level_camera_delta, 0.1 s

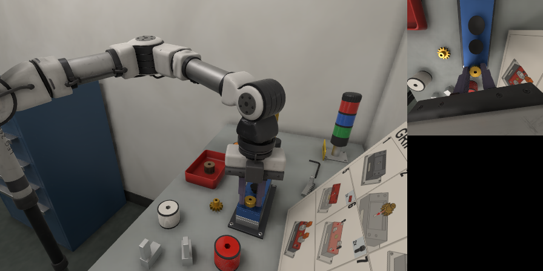R 96 334 366, 0 100 0, 98 0 -20, 25. Base. Camera 409, -1 44 90, 100 2 0

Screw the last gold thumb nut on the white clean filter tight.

R499500500500557500475
